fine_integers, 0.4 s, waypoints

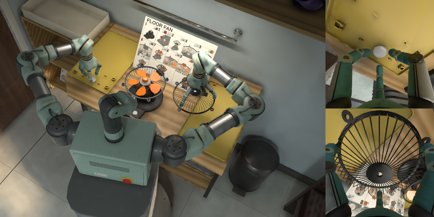R 445 -267 947, 0 0 -100, 4 100 0, 142, tips 0 -97 137, 84 48 136, -84 48 136. L 531 297 829, 0 0 -100, 76 -65 0, 47, tips 0 32 146, 27 -16 146, -27 -16 147. Base. Camera -461 -213 2167, 54 6 -84, 18 -98 5
44500,-26653,94682,-641,-31408,51,14210,0,-9699,13685,8389,4847,13644,-8415,4759,13637,53077,29698,82931,-28469,-13179,26,4741,0,3188,14631,2743,-1591,14645,-2729,-1580,14689,0,0,0

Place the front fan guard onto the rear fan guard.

46469,-14572,99020,6297,-30776,74,14210,0,-6611,14661,4356,2485,14887,-4207,2133,14839,53050,29728,82937,-28478,-13183,24,4753,0,3210,14636,2735,-1543,14660,-2756,-1606,14698,0,-4,0
